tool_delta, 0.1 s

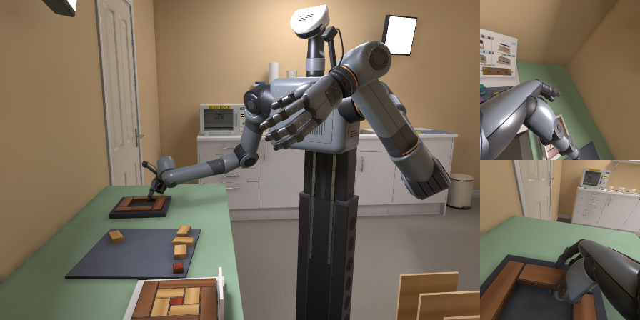R -414 488 1538, -49 87 1, 9 4 99, 22, tips 16 20 123, 26 73 125, 6 45 63, -14 43 57. L 66 55 684, -83 43 34, 20 -35 92, 96, tips 17 13 122, 29 -106 123, 6 -107 125, -18 -107 121. Base. Camera 524, 0 20 98, 100 0 0

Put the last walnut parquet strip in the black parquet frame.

R500500500500500500504t500498500i500502500m500500500r500500500 L500500500 B500500500
